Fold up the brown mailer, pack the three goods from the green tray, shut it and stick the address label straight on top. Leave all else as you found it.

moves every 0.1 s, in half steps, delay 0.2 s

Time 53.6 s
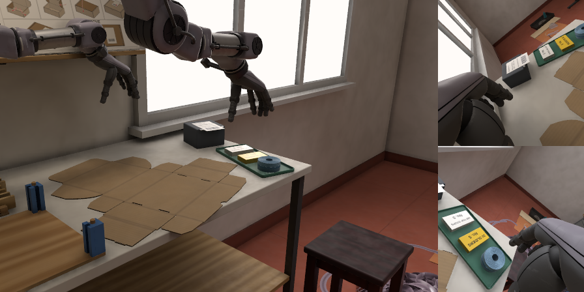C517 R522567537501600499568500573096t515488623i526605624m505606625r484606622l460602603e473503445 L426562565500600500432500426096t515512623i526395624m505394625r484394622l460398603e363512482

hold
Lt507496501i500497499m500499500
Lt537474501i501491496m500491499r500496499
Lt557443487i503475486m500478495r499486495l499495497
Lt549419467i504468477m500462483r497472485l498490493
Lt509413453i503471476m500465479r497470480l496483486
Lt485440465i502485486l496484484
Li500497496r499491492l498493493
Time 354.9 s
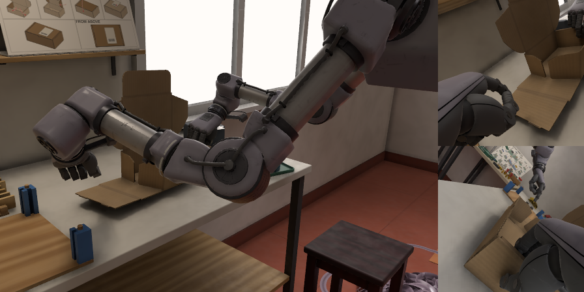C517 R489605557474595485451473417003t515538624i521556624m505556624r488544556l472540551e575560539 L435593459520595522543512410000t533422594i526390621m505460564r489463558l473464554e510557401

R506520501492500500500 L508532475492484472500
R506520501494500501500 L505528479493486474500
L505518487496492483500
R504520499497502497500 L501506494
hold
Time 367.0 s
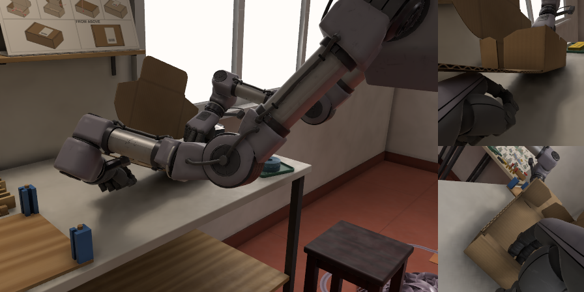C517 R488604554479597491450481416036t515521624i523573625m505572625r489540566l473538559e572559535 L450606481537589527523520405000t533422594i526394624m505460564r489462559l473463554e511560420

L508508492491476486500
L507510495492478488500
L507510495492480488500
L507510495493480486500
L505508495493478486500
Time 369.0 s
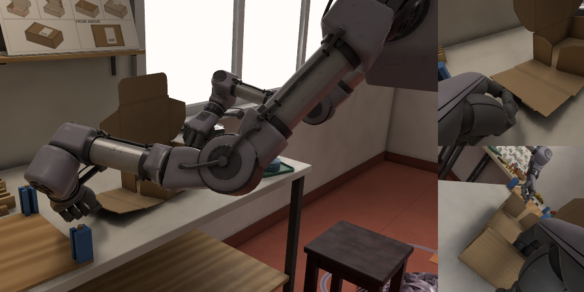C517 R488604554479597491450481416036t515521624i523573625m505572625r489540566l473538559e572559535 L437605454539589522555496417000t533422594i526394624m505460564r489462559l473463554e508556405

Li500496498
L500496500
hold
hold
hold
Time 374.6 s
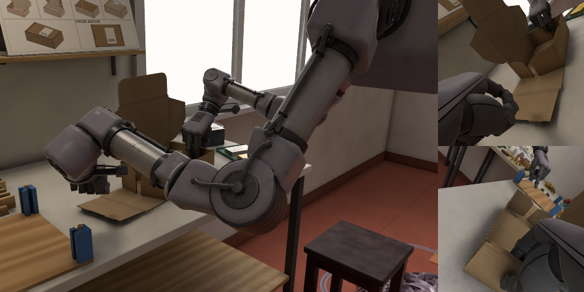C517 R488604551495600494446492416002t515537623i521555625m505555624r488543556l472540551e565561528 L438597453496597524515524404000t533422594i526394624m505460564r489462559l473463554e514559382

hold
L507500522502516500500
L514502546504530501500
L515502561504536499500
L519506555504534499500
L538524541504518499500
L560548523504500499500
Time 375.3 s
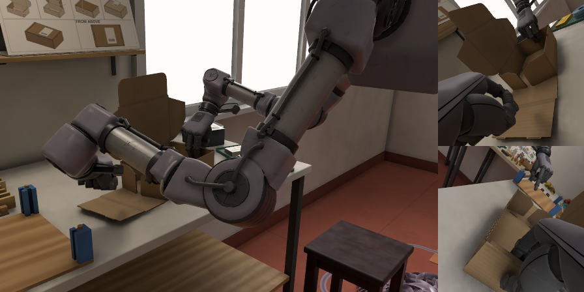C517 R488604551495600494446492416003t515537623i521555625m505555624r488543556l472540551e565561528 L441598463502596527495527404000t533422594i526394624m505460564r489462559l473463554e510563396

L573560512504492499500
L564554516504494501500
L523536534502508500500
L482516553500522500500
L472502553500526500500
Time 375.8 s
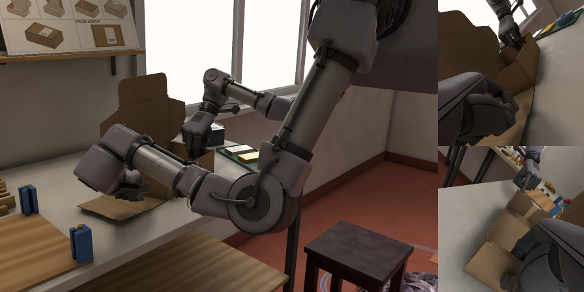C517 R489604551495600494446492416002t515537623i521555625m505555624r488543556l472540551e565561528 L456611471502595530493531405000t533422594i526394624m505460564r489462559l473463554e522570400

L488502538500522500500
L496506530498520500500
L495504532498520500500
L499500533500520500500
L506500528500520500500
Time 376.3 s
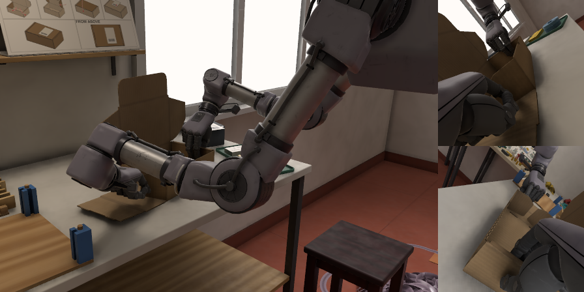C517 R488604551495600494446493416002t515537623i521555625m505555624r488543556l472540551e565561528 L452612484509595530472531409000t533422594i526394624m505460564r489462559l473463554e511566419

L508500528500520500500i501495497
L510500529500520500500i501495496
L521500527498522500500i501494496
L531500525498522500500i501496496
L540502515i501496496
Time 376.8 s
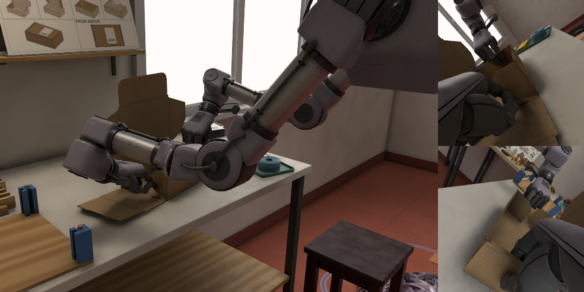C517 R488604551495600494446493416003t515537623i521555625m505555624r488543556l472540551e565561528 L454612492515595528455531416000t533422594i526392623m505460564r489462559l473463554e506562431

L536500504i500498497
L508500492500496500500i501495497
L472498486500492500500i501493497
L455496482500490500500i500499501
L454496476500486500500i500502502
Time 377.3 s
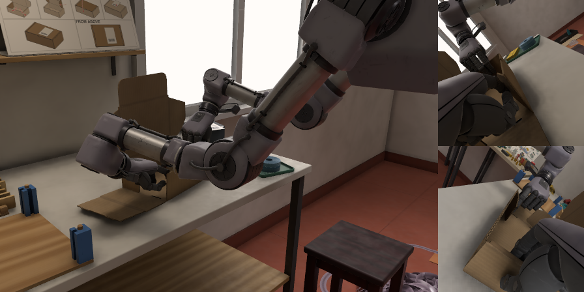C517 R488604551495600494446492416003t515538623i521555625m505555624r488543556l472540551e565561528 L459612495516595526450531419000t533422594i527387618m505460564r489462559l473463554e508564432

L458488450493480503500i500504503
L461480426486474507500i500503502
L463478437486478507500i500502502
L462476457489486504500
L459474471491490502500
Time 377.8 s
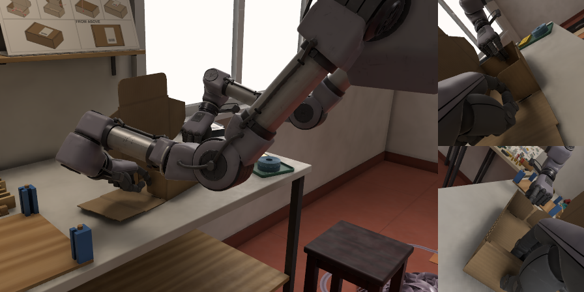C517 R488604551495600494446492416003t515537623i521555625m505555624r488543556l472540551e565561528 L447609482509597522465524409000t533422594i527389620m505460564r489462559l473463554e506563421

L458478475491492502500i500501500
L455494500493494503500
L448510530495498503500
L447518544495500503500
L456520542
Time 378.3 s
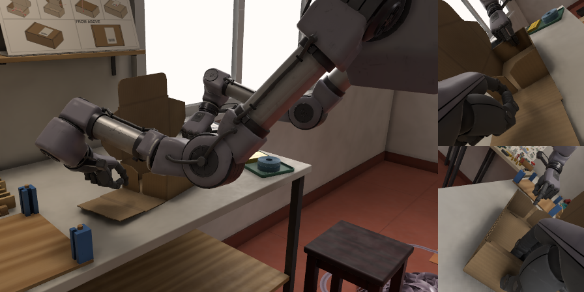C517 R488604551495600494446492416003t515537623i521555625m505555624r488543556l472540551e565561528 L435605478505599516472517405000t533422594i526390621m505460564r489462559l473463554e497556426

L506522528508492500500
L556524516519486496500
L579530515526482493500
R509534496 L568522525526482493500
R509536496 L551514540521492496500
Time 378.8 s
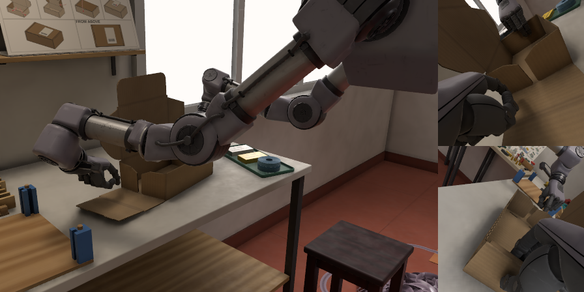C517 R488604551495600494446492416002t514538623i521555625m505556624r488543556l472540551e565561529 L435610488505597523479524405000t533422594i526390621m505460564r489462559l473463554e502560427

L536510551515500497500
L521510552515494497500
L513512542515486497500
L508512528513482499500
L503508523510480500500
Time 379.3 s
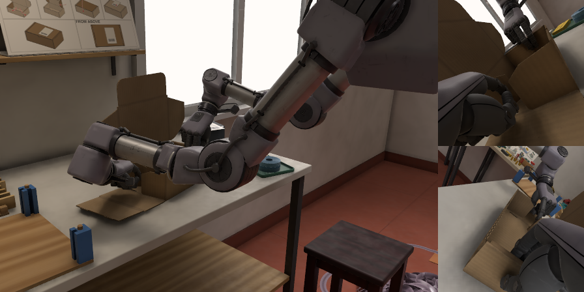C517 R488604551495600494446492416002t514538623i521555625m505556624r488543556l472540551e565561528 L445614501505591541488541410000t533422594i526391621m505460564r489462559l473463554e510565429

L502506521508480500500i500499500
L501504515506482499500
L503498486496498501500
L505492458487518501500
L504488446485526501500i500499500
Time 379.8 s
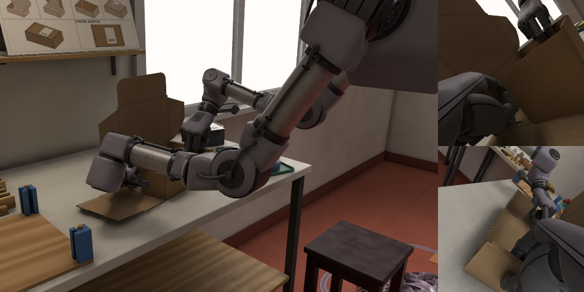C517 R488604551495600494446492416002t514538623i521555625m505556624r488543556l472540551e565561528 L445615507499588548503548412000t533422594i526390621m505460564r489462559l473463554e515568429

L501486441484526500500
L489484430482512500500
L475478419482498500500
L491464426488486499500i500501500
L515448442494478501500
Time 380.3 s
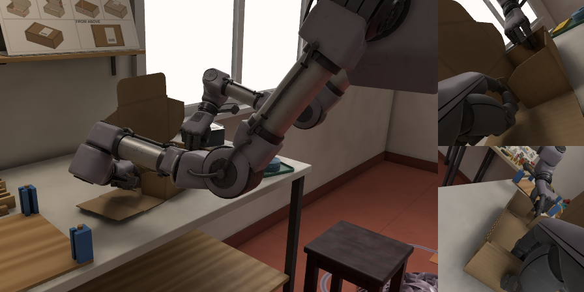C517 R488604551495600494446492416002t514538623i521555625m505556624r488543556l472540551e565561529 L443611491504594534488534407000t533422594i527389621m505460564r489462559l473463554e509566421

L530444449496476499500
L529442451496476499500
L529442453498476500500
L530446457498478500500
L518468473498488498500
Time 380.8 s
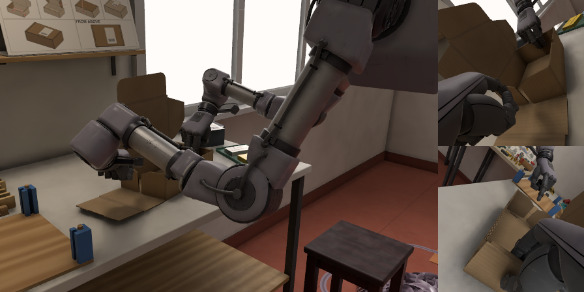C517 R488604551495600494446492416002t514538623i521555625m505556624r488543556l472540551e565561529 L448594475497596528510528405000t533422594i526390621m505460564r489462559l473463554e519569400

hold
L502500498500500500500
hold
L503502497
hold
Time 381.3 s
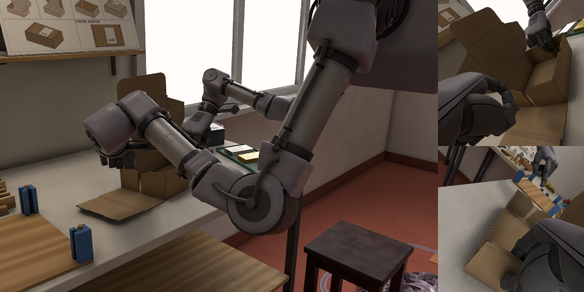C517 R488604551495600494446492416002t514538623i521555625m505556624r488543556l472540551e565561529 L450590472495596527515527405000t533422594i526390621m505460564r489462559l473463554e521569395

hold
L503502495
L505502495
hold
L503502497
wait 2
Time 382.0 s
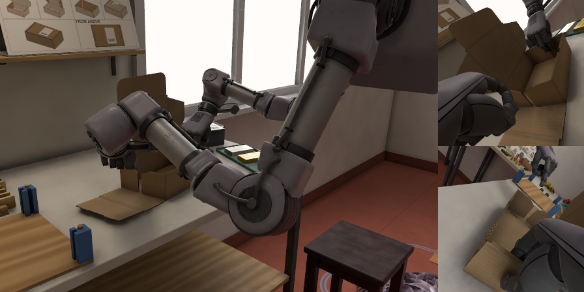C517 R488604551495600494446492416002t514538623i521555625m505556624r488543556l472540551e565561529 L450590472496596527515528405000t533422594i526390621m505460564r489462559l473463554e521569395

R507506495500500498500
R511510494501500496500
R509516496
hold
hold
R509514498498500498500
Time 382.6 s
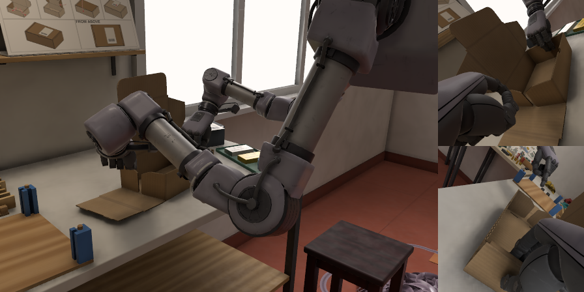C517 R488604551495600495446493416003t514538623i521555625m505556625r488543556l472540551e565561528 L450590471496596527515527405000t533422594i526390621m505460564r489462559l473463554e521569395

hold
hold
R508516500498500500500 L495510478497490487500
R510516500496500501500 L485520456495482474500
R510516500493500503500 L481522447494480472500
R510516502493500503500 L482522449494480472500
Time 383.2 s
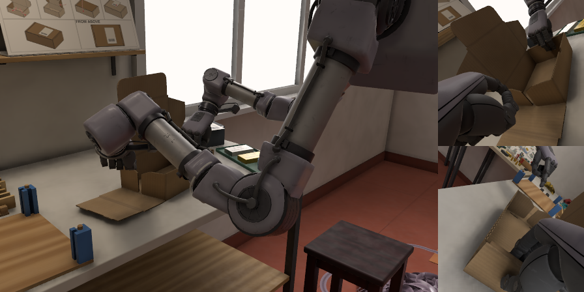C517 R488604551495600493446491416003t514538623i521555625m505556625r488543556l472540551e566562529 L449591469501597526521525405000t533422594i526390621m505460564r489462559l473463554e520567392

R512516503494500501500 L484520453494480472500
R512518503494500501500 L482520453492480472500
R512518503493500503500 L482520453492480472500
R512518503493500503500 L482520453494480472500
R512518503494500501500 L481518455494480472500
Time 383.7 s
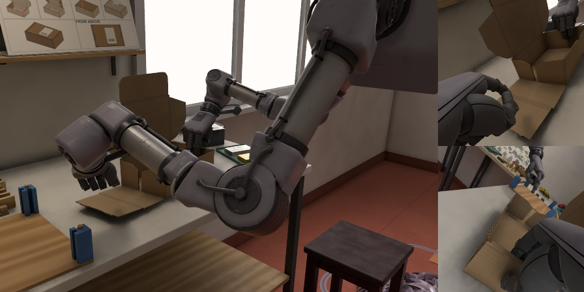C517 R489604551491599487447484417003t514538623i521556625m505556625r488543556l472540551e568562532 L444597455522595522544511411000t533422594i526390621m505460564r489462559l473463554e514561385

R512518503494500501500 L481516457493480474500
L489512473495488485500
R510518500
hold
L504502499500500500500
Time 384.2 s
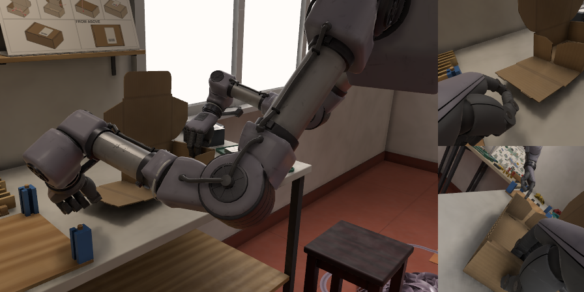C517 R489604552488598483447479418003t514538623i521556625m505556625r488543556l472540551e569562534 L440600445538590523558496418000t533422594i526390621m505460564r489462559l473463554e510558384

hold
L504506499
L505526503500500498500
L509548506503500497500
L510558508
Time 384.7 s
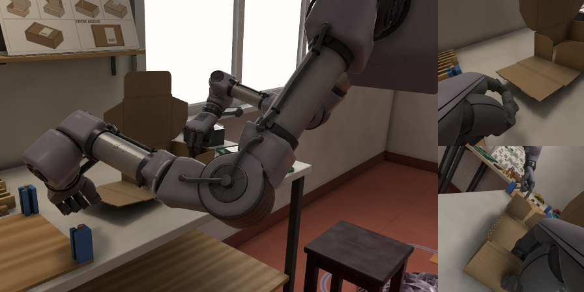C517 R489604552488598483447479418003t514538623i521556625m505556625r488543556l472540551e569562534 L440601445538590523558496418000t533422594i526390621m505460564r489462559l473463554e510559385

L514554511504500499500
L520536523507500497500
L527518535507500495500
L530508541507500495500
L531506544507500495500
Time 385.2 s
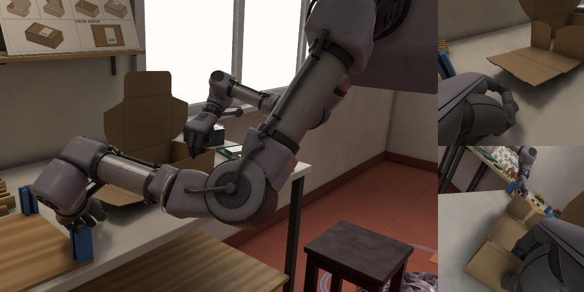C517 R489604552488598483447479418003t514538623i521556625m505556625r488543556l472540551e569562534 L443613450541587527557499418000t533422594i526390621m505460564r489462559l473463554e513563391

L531504546505500497500
L534500550
L536498551502500498500
L534498548
R506522493508500493500 L524494530500500498500
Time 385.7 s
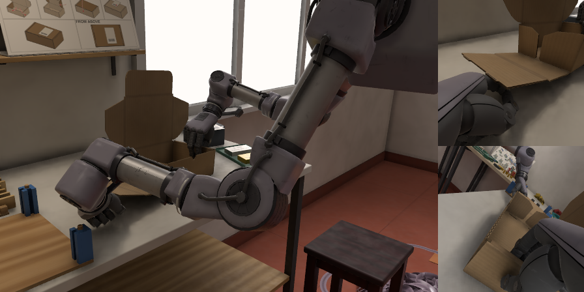C517 R489604552488598483447479418003t514538623i521556625m505556625r488543556l472540551e569562534 L451613464543585531557501418000t533422594i526390621m505460564r489462559l473463554e519568398

R503524488515500489500 L513486515
R500526484518500485500 L507482506
R500528484517500487500 L505484505500502502500
R503530486510500492500 L501488504503508507500
R505530489503500495500 L496490501506516510500
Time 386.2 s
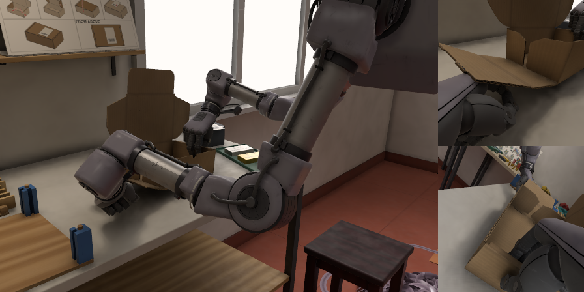C517 R489604552495600493446491416003t514537623i521554624m505555624r488543556l472540551e565561529 L456610471544584532557501418000t533422594i526390621m505460564r489462559l473463554e522570401

L494490499508520512500
L494490499507522514500
L494490501507522514500
L493490503508522512500
L493490505507524514500
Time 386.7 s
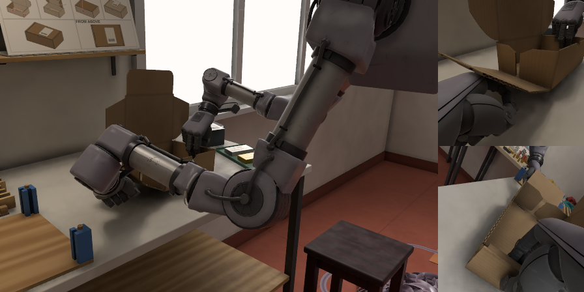C517 R489604551496600497446495416003t514536623i521553624m505554623r488543556l472540551e565561528 L455608473540587530543511410000t533422594i526390621m505460564r489462559l473463554e517569402

L493492505509524516500
L494492507509526516500
R505528489 L494492507509526516500
L492492510509526516500i500499500
L494492509507524514500
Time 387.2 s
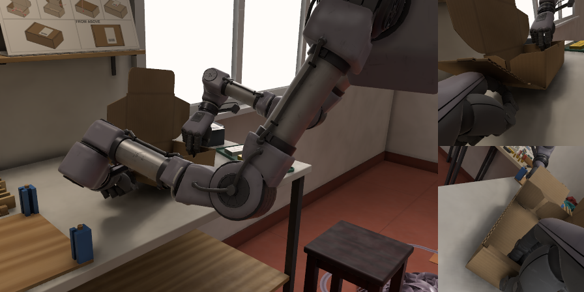C517 R489604551497600497446495416003t514535623i521553624m505553623r488543556l472540551e565561528 L452605475534590529519523405000t533422594i526391622m505460564r489462559l473463554e512566407

L497494503504514509500i500499499
Li500498499
Li500498499
L501500496500500500500
hold
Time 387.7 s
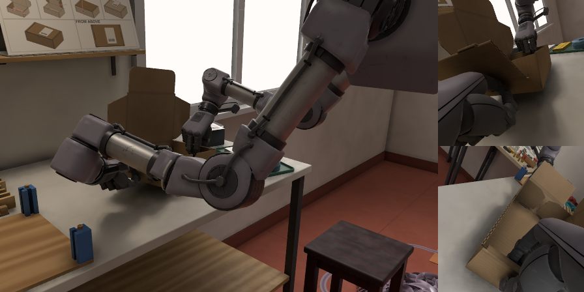C517 R489604551497600497446496416003t514535624i521553624m505553623r488543556l472540551e565561528 L451604477530591529504529404000t533422594i527389621m505460564r489462559l473463554e509565410

L501500496500502500500
L498496502503512507500
R503528486501500496500 L494492511507522514500
L493490515509526516500
R503528484501500496500 L493490515509526516500i500499499
R503528484501500496500 L494490517507526514500
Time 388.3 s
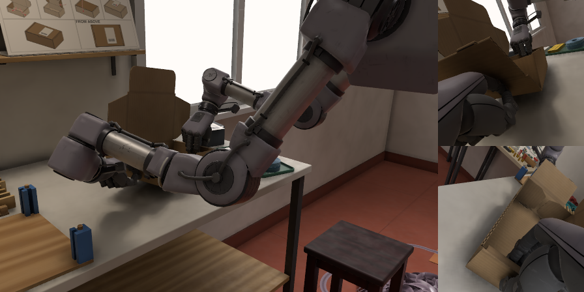C517 R489604551497600498446497416003t514534624i521552623m505552623r488543556l472540551e564561527 L449603479527592530491533406000t533422594i526390621m505460564r489462559l473463554e505563414

R504528482 L494488517507526514500
R504528482498500498500 L495480513507522514500i500498499
R502528482498500498500 L494474509507520514500i500496499
L494470507508518512500
L496470507506516510500i501494498
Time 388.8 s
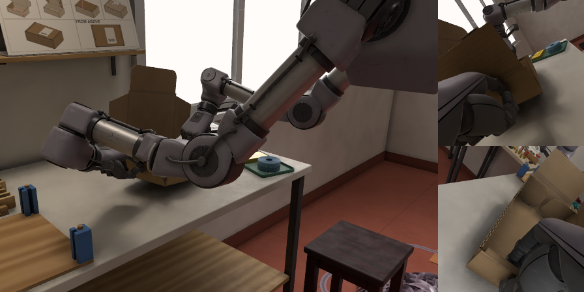C517 R489604551498600500446499416003t514532624i521550623m505551622r488543556l472540551e564561526 L447598485521593531463537415000t533422594i526394622m505460564r489462559l473463554e500559422

R502528482 L501470506503510507500
L505472507
L509472506i500496499
L510476508i500496499
L512490513
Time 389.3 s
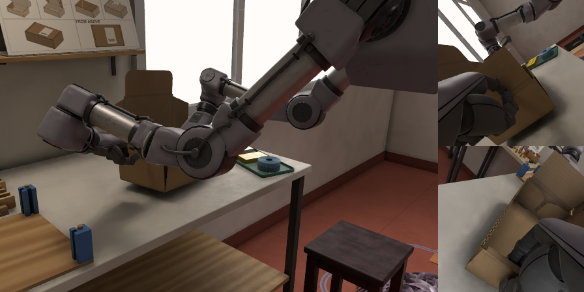C517 R488604550499600500446499416003t514533624i521551623m505551622r488543556l472540551e563561525 L447590488518593533454537419000t533422594i526390621m505460564r489462559l473463554e499557424

L513502515
L510504508
hold
Li500499499
hold
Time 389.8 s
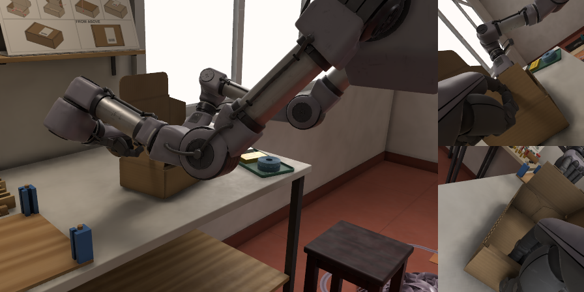C517 R488604550499600500446499416003t514533624i521551623m505551623r488543556l472540551e563561525 L449588491518593533454537419000t533422594i527388621m505460564r489462559l473463554e500558426

Li500501500
Lt499507508i500501501m500501504
Lt497528524m500500522r500500501
Lt490564531i500503502m500474552r500499504l500500502
Lt487572521i500503502m500441554r500499505l500499504
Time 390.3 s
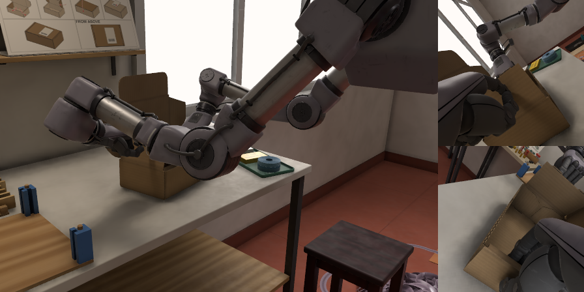C517 R488604550499600500446499416003t514533624i521551623m505552623r488543556l472540551e563561525 L449588491518593533454537419000t533426599i526391622m505461567r489462559l473463554e500558426

Lt486560505i500503502m500443534r500499504
Lt491533497i500501501r500498504l500499503
Lt495515497m500482500
Lt498506498
hold
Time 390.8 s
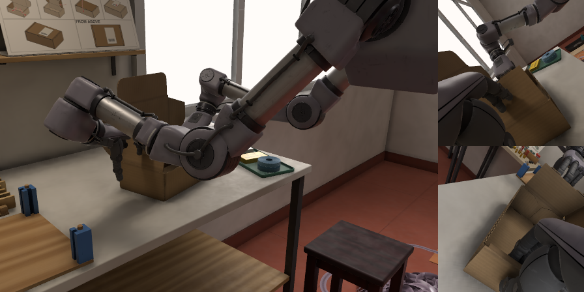C517 R488604550499600500446499416003t514534624i521551623m505552623r488543556l472540551e563561525 L449588491518593533454537419095t516508624i526395625m505403626r489460565l473462559e500558426

L515498505496500501500t500494501i500504500m500506499
L538488521490500506500t500492502i499508501m500511500
L547490529488500508500t500489501i499509500m500511500
L535506526489502504500t500490500i500503499m500505500
L522520521491502504500t500492500i500502499m500505500
